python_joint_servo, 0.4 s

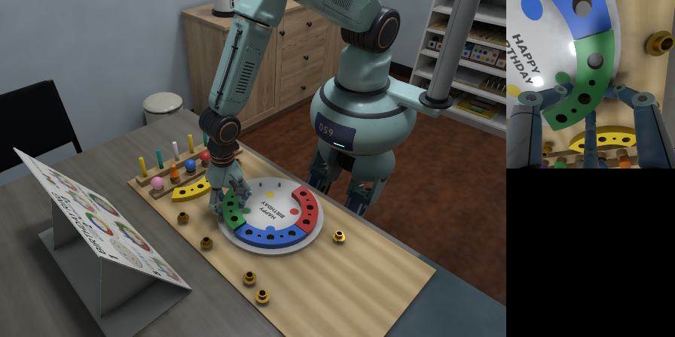R joints 5 51 99 2 26 39, 497 -43 48, -1 1 -100, 70 -71 -1, 47, tips 0 -38 147, 25 14 145, -24 14 146. Torso joints 315. Base. Camera 934 518 744, -54 -56 -63, -72 69 0
arm.servo_j([0.086, 0.885, 1.734, 0.026, 0.454, 0.680])
arm.gripper.move(0.047)
arm.move_thumb(0.000, -0.038, 0.147)
arm.move_index(0.025, 0.014, 0.145)
arm.move_middle(-0.024, 0.014, 0.146)
torso.move(0.315)
base.move(0.000, 0.000, 0.000)

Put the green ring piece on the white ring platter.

arm.servo_j([0.086, 0.902, 1.729, 0.028, 0.442, 0.679])
arm.gripper.move(0.032)
arm.move_thumb(0.000, -0.026, 0.144)
arm.move_index(0.026, 0.008, 0.144)
arm.move_middle(-0.024, 0.007, 0.144)
